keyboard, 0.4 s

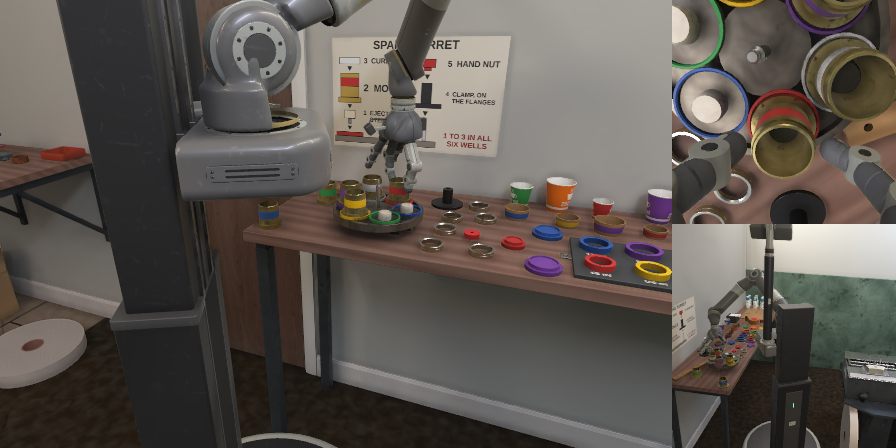R 159 352 1133, 0 100 0, -36 0 93, 59, tips 0 -42 175, 30 125 157, 0 40 178, -30 120 161. Base. Camera 458, -1 39 92, 100 1 0

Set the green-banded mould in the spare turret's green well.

> r7 z11 thumb 0 -4 0 middle 0 6 0 ring 0 3 -3
